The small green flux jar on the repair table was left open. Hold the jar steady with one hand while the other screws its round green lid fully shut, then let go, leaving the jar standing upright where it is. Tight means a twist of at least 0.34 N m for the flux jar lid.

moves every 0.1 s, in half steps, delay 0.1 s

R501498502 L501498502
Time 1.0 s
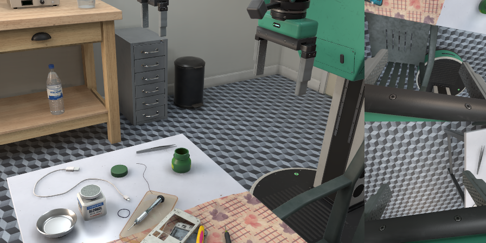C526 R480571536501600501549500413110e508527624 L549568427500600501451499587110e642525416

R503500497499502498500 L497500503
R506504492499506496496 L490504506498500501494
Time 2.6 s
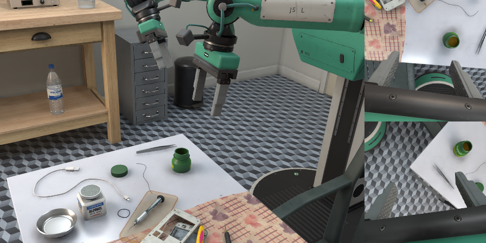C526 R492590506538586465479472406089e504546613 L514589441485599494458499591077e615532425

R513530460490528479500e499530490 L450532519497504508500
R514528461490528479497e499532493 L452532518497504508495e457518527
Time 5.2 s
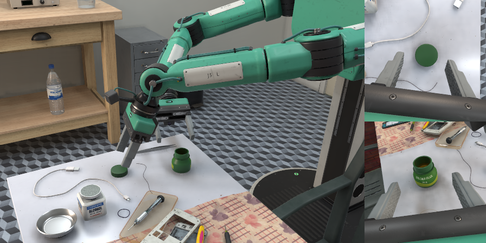C526 R499628472520537409402500478080e509587610 L466629452461591489469499595064e579561457

R503496500
L504498502
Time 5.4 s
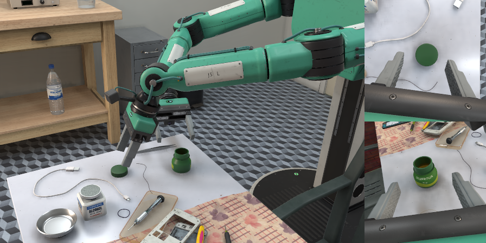C526 R499627471520537409402500478080e509587610 L466629452461591489469499595064e580561457

hold
hold
R505506493498500501494 L504502502500500500496
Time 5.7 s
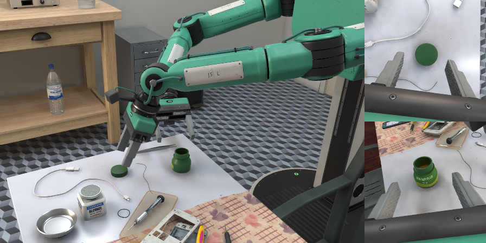C526 R499627472520537409402500478080e509587610 L466629452461591489469499595064e580561457

R508514485 L503510503
R512524468 L498520504
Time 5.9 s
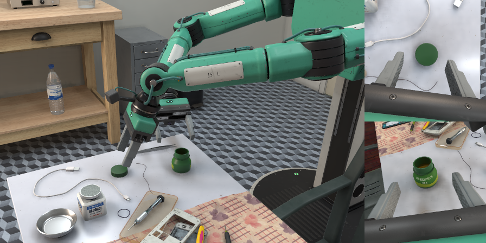C526 R499628471520536409402500478080e509588609 L466629452461591489469499595060e580561457

R513528457 L494526502502500499500
R515528453 L493528501
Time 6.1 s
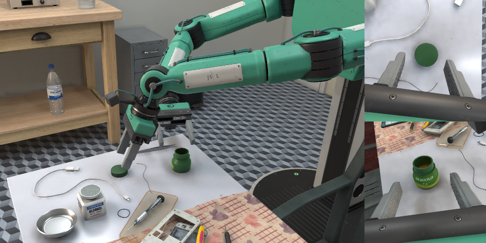C526 R500631468520536409402500478074e511590606 L466632452461591489469499595060e579563458

R513522457 L494524500502500499500
R511516464 L497518500
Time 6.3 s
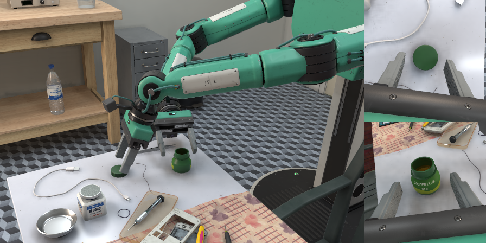C526 R502634462520536409402500478074e512593601 L464635452462592489469498595060e577566462

R509510471 L498512501
R505506482 L501508502
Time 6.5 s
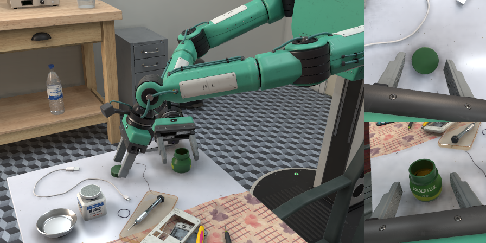C526 R503636458520536409402500478074e514595596 L463638452462592490469498595060e576568465

R504502489 L501504502
hold
